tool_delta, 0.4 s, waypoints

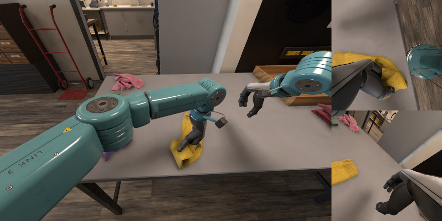R 304 327 362, 0 100 0, -1 0 100, 42, tips 15 18 124, 21 76 125, 4 75 126. L 61 419 246, -66 60 -46, -50 -80 -34, 8, tips 15 -33 125, 21 -55 125, 5 -55 125. Base. Head 0 43. Camera 1280, 0 68 73, 100 0 0

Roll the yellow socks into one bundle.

R500500500500500500499t500500500i500500500m500500500 L500496500497500499498t500499500i500501500m500500499 B500500500
